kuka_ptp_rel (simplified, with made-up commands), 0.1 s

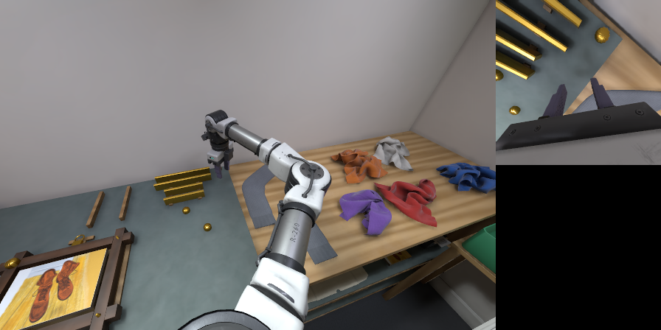R joints 49 91 -86 79 -90 95 -15, 830 -97 920, -1 0 -100, 72 -70 0, 46. Torso joints 625. Base. Camera 251 -25 1427, 74 -23 -64, -30 -96 0

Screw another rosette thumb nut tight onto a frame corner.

PTP_REL {A1 -1.35, A2 0.05, A3 -0.27, A4 -2.12, A5 -0.17, A6 -0.15, A7 -9.57}
